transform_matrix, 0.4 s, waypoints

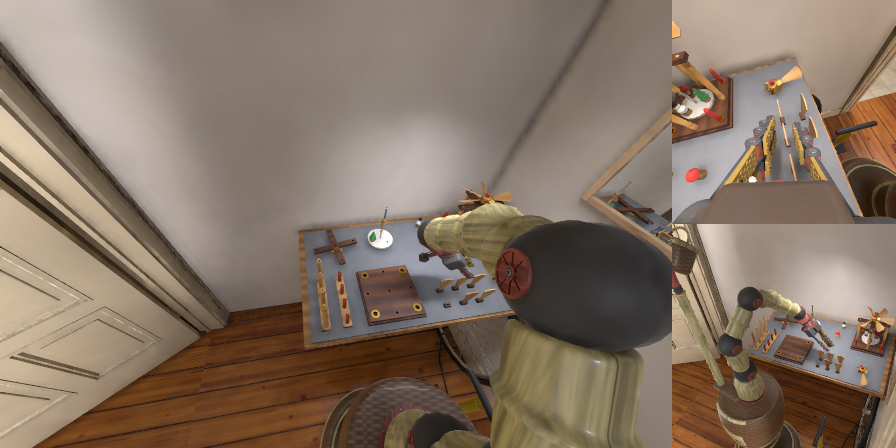R 485 -251 164, 7 -67 -74, -99 1 -10, 26. Base. Camera 56 192 828, 69 1 -72, 2 -100 0
matrix: -0.080 -0.994 0.069 0.485 -0.739 0.013 -0.673 -0.251 0.669 -0.105 -0.736 0.164; gripper: 0.026
base: 0.000 0.000 0.000

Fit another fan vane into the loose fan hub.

matrix: 0.057 -0.988 0.146 0.474 -0.586 -0.152 -0.796 -0.183 0.809 -0.041 -0.587 0.158
